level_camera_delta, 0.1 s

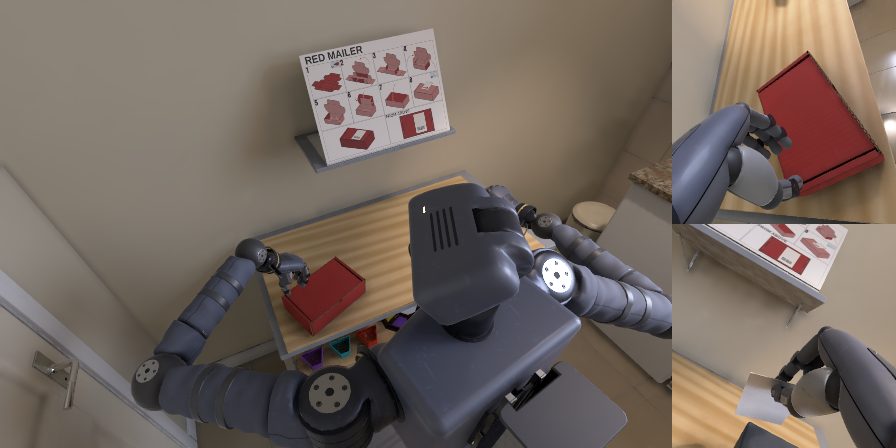R 387 751 858, -49 66 57, -30 -74 60, 0, tips 15 41 124, 17 52 125, 6 45 64, -10 42 57, -22 41 52. L -173 807 603, -7 99 -7, -70 -10 -71, 34, tips 15 -22 124, 21 -71 125, 4 -72 125, -13 -72 122, -28 -74 109. Base. Camera 940, -5 69 73, 100 7 0

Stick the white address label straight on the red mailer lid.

R487499502498500498501t502506498i502494497m500500500r500500500l500500500 L500500500500500500501t500500500i500500500m500500500r500500500l500500500 B500500500
